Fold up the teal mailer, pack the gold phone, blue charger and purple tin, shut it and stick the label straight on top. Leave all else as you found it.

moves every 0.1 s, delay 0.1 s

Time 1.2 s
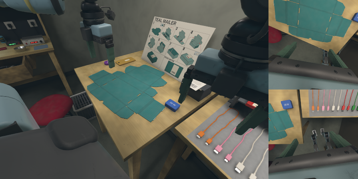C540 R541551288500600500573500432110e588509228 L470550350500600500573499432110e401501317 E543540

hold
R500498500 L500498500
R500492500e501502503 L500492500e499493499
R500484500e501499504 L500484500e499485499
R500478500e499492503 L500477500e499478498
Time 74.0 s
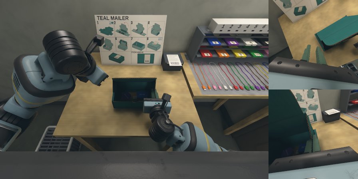C552 R525611336501525597600502498002e593612252 L469580333510586550569531434020e405580288 E500552

L533495508487538494500e498471512
L540505508487538494500e517487512
L547513508488534494500
L542514507492525495500
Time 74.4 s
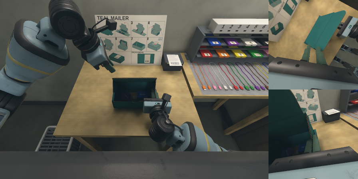C552 R525611336502525597600502498002e593612252 L482576337535591520524512404020e406567295 E500552

L523509503497512498500
L506502500500503499500
hold
hold
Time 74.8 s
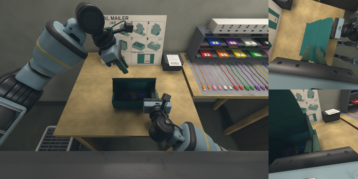C552 R525612336501524597600502498002e593612252 L494579338542591504501504400020e415567298 E500552

hold
L501503499
L502506497501501500519
L502513495
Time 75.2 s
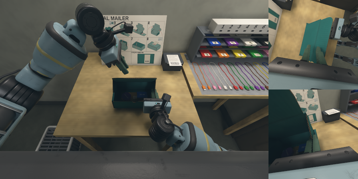C552 R525612336501524597600502498002e593612252 L494580338542591505501505400020e415568298 E500552

L501519493501501500531
L500524495500500500500
L500528497499500501508
L499528502
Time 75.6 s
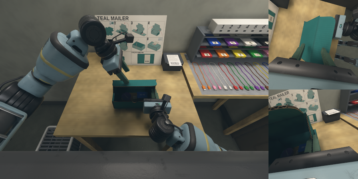C552 R525612337501523597600502498002e593612252 L494588336542590505500505400060e413572296 E500552

L499525505501500500494
R500499500 L499520506
L499516507501499501490
L499512505
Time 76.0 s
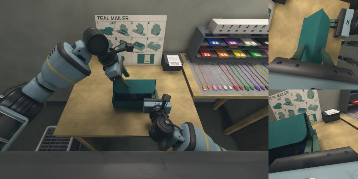C552 R525612336502524597600502498002e593612252 L494596337542590504500505400049e413576294 E500552

L500508503501500500494
L500505502
R500500500500500500514
R500499498
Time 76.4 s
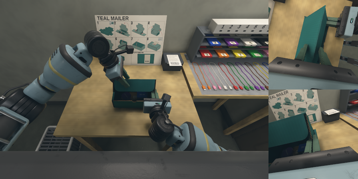C552 R525612337502524597600501498002e593612252 L494598338542590505500506400040e413577293 E500552

R500498494500499500518
R500496477
R503492463 L500504501501500501500
R523491473e525495483 L499510496510500501500
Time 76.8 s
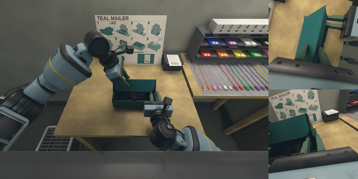C552 R525610329501525597600502499020e594613250 L494598338542590505500506400040e413577293 E500552

R544493494501499496500e545480490 L499516492519499501500
R549496515503494482500e554467501 L499520490523499501500
R544498529505489467500e551458510 L500521490523500501500
R538499541506486459500e543455516 L500521491520500501500
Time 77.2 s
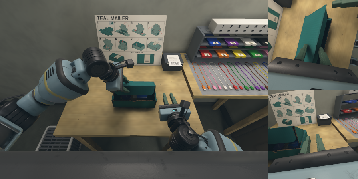C551 R542607329499521598598483505020e610606245 L494603334542586530501533406040e406582288 E500552

R535500548506484457503e534456517 L500519491514500500505
R534500551506484457500e526459516 L500516490499500500500
R533500550506485456500e518463516 L500512488484501500515
R529502552506485456500e510469519 L500511490479500500500
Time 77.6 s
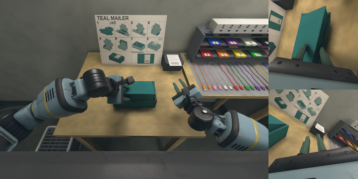C552 R557607349488516598564426520023e626587252 L494610330542582538501542409053e402588282 E500552

R524507554505485458500 L500513492480500500508
R519509555504487465500 L500512494483500500500
R513510552503491474500 L499510497487500500500
R506508532502495485500 L500507498493500500500
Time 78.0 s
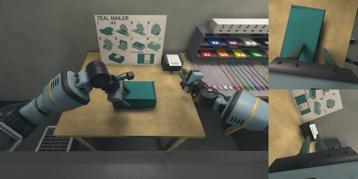C552 R568610373478519596509403521023e627577262 L494614327542590515500517401065e405587284 E500552

R500503510 L499501499497500500500
L495489502497500500500
R499500499 L491478507496500500479
L488478515496500500500
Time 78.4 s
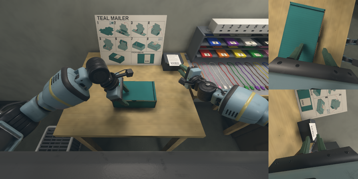C552 R568611378477519595500402520023e624576266 L493612327542590509500510401065e406586285 E500552

L488486521496500500460
L488492525496500500500
L488494527496500500467
L487494527496500500500
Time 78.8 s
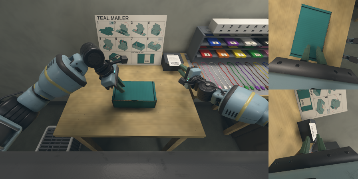C552 R568611378477519595500402520023e624576266 L488606337542591504500504400015e406581288 E500552

L488495525497500500500
L493497516
L498499506500499500500
L500500500
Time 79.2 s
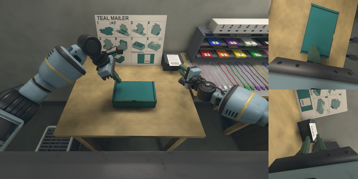C552 R568611378477520595500402520023e624576266 L484605345542591500500500400000e409577292 E500552

L500500499500500500500
R499501503
R496504518499500500500
R492506532
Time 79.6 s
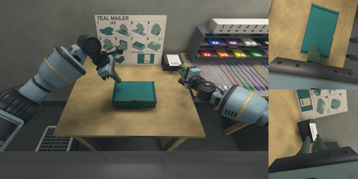C552 R568612380477520595500402520023e623577267 L484605345542591500500500400000e409577292 E500552

R492506529
R495504518500500500477
R498502508
hold
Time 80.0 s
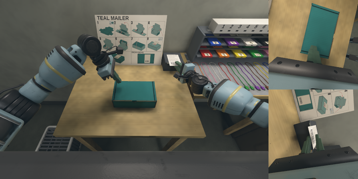C552 R565614390477520595500402521010e615579274 L484605345542591500500500400000e409577292 E500552

hold
hold
hold
R501499499
R501489498e507486503
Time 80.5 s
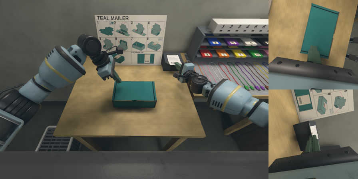C552 R565614391477520595500402520000e614580274 L484605345542591500500500400000e409577292 E500552

R500477495
R497467490
R493467484
R486474475
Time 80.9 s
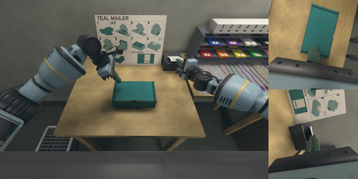C552 R564603387477520595500402521000e619572275 L484605345542591500500500400000e409577292 E500552

R478485467
R471493460
R466497456e503503495
R465500454e499506498
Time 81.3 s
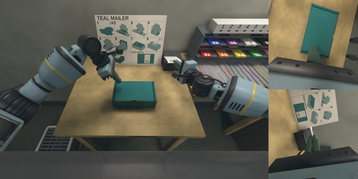C552 R554597372477521595500402521000e624568271 L484605345542591500500500400000e409577292 E500552

R465499454
R465500454
R464500455500501500500
R460501459e479519510
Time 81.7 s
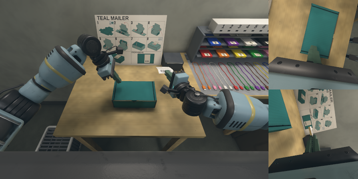C552 R539597351477520595500402521000e623572271 L484604345542591500500500400000e409577292 E500552

R456502464e471521515
R451504472e462524518
R447506480e453526519
R445507484e448525518
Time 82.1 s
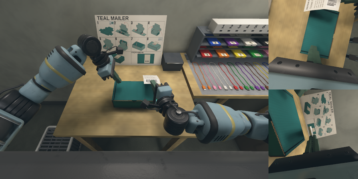C552 R518598337478521595500402521000e610582277 L484605345542591500500500400000e409577292 E500552

R448507486e449521514
R468504491
hold
R500501500
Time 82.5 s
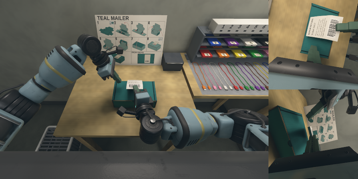C552 R501600332478520595500402521000e591590283 L484605345542591500500500400000e409577292 E500552

hold
R500502500 L503501502
R500511499 L519504511500501500500
R500520499500499501500 L537508519500502499500
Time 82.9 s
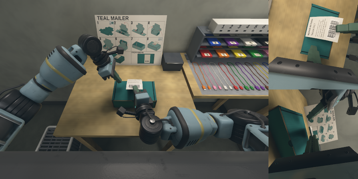C552 R501601332478520595500402521000e591591283 L485605346542591500500500400000e410577292 E500552

R500521498 L544512517
R500518497 L539515509500501500500
R499515495 L525516503
R499513496 L511515501
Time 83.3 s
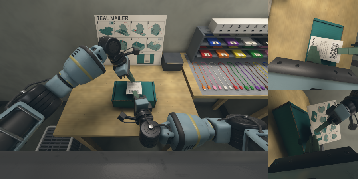C552 R501610331477520595501402521000e590594279 L502611352542591499498500400000e425576297 E500552

R500507498e500500500 L503513501
L501509500
hold
R500501500500500500513
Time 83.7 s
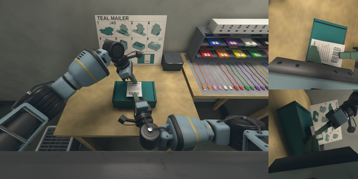C552 R501612330477520595501402521000e591595279 L504614352543590500498500400000e429577297 E500552

R500499500
R501498497
R503498481
R504500466500500500494
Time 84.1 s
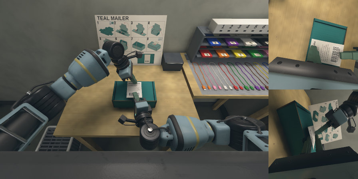C552 R501612329477520595501402521013e591595279 L504614352543590499498500400000e428577297 E500552

R504514477e502510490 L500505497
R501527496500500500489e500507493 L500505493
R499523508e498503497 L500505487
R498510510 L499505481
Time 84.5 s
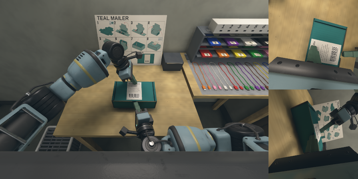C552 R502619321477520595501402521000e591599274 L504614350543590500498501400000e427578296 E500552

R499504509 L499505475
R500502507 L500505472e485509492
L500505469
L500505468
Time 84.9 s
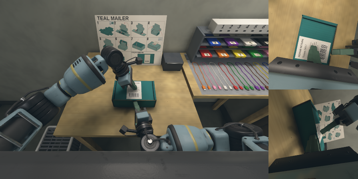C552 R502620324477520595501402521000e591599275 L504615341543590500498501400000e422581294 E500552

L500504469
L500504471498500501500
L501504477
R502499500 L500502485
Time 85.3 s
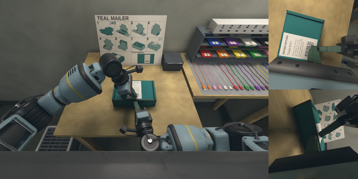C552 R502621324477520595501402521000e591599275 L503615329542591501499501400000e417585290 E500552

R514495488 L498494493
R530491476500500500524 L493484499499500500510
R544489480e542487486 L481472504500500500509
R552487492500500500540e550476486 L467469505499500500528
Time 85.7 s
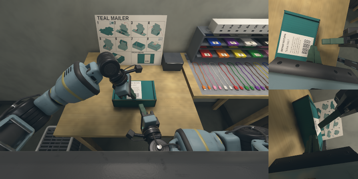C552 R511618317477521595501402521009e597598271 L501610327542591500499500400007e415585289 E500552

R556486500500500500534e554468481 L455474507
R555487501e551466477 L450481507500501500538
R535493501e531477484 L447486505
R512498500 L449489504
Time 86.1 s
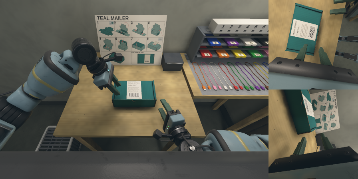C552 R534612317477521595500402521050e620585263 L481600329542591499498500400048e402579287 E500552

L467493504
L488499502
hold
hold
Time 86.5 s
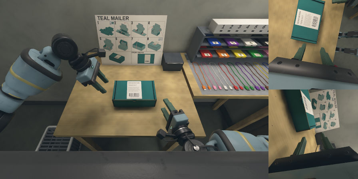C552 R535612317477521595501402521050e623583262 L470598331542591499498500400050e393576283 E500552

hold
L500501500
hold
R499500501 L500502500
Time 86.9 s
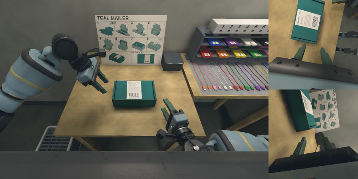C552 R535612317477520595501402521050e623583262 L470598331542591499498500400050e393576283 E500552

hold
hold
hold
hold
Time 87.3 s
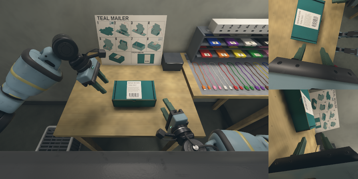C552 R534612317477520595501402521050e622583262 L470598331542591499498500400050e393577283 E500552

hold
hold
hold
hold
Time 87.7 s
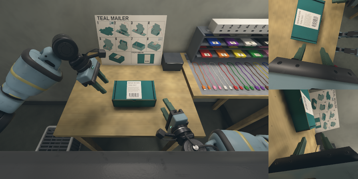C552 R534612317477520595501402521050e622583262 L470598331542591499498500400050e393577283 E500552

hold
hold
hold
hold
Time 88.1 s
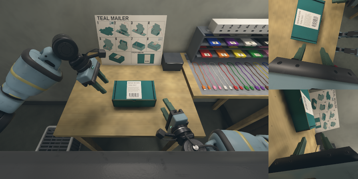C552 R534612317477520595501402521050e622583262 L470598331542591499498500400050e393577283 E500552

done
